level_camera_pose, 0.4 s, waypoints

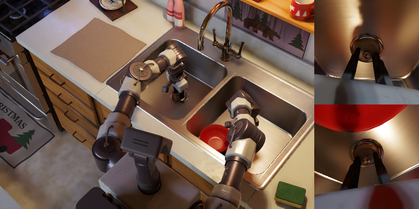R 289 1537 990, 8 100 3, -31 0 95, 34. L 5 1536 1248, 7 100 5, -54 0 84, 34. Camera 1547, -5 79 61, 100 7 0
R572884497508600503469500595034 L501884562507600505446500584034

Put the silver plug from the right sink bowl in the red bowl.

R572884497508600503469500595000 L501884562507600505446500584000
